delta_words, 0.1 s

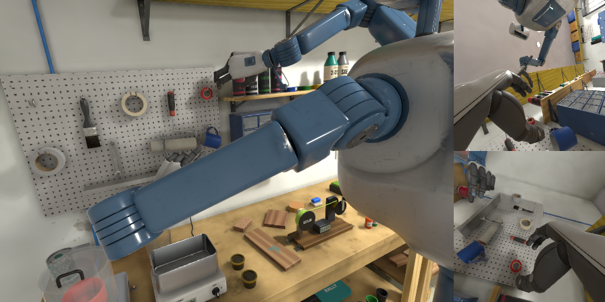R 21 -6 1037, -35 37 86, -94 -13 -32, 87, tips 21 12 176, 34 120 178, 9 121 178, -14 57 94, -30 56 84. L -164 298 937, 38 -20 91, -58 71 40, 103, tips 21 -5 177, 34 -128 178, 9 -129 178, -14 -57 94, -30 -56 84. Camera 1677, -2 27 96, 100 7 0

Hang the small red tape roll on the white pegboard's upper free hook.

done
